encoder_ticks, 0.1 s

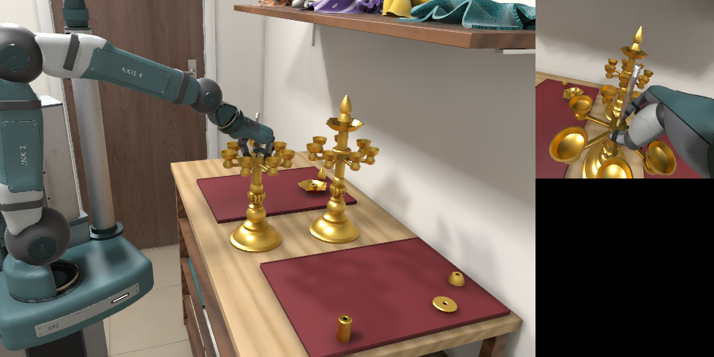R joints -79 -4 116 22 40, 126 508 240, -33 31 -89, 67 75 1, 14, tips 19 26 124, 18 66 126, 7 45 63. Torso joints 473. Base. Camera 901 -187 619, -67 63 -39, 68 73 3
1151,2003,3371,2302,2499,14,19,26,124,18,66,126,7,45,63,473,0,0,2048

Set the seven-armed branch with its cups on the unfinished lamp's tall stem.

1152,2002,3371,2304,2498,18,19,23,124,19,69,126,7,45,63,473,0,0,2048
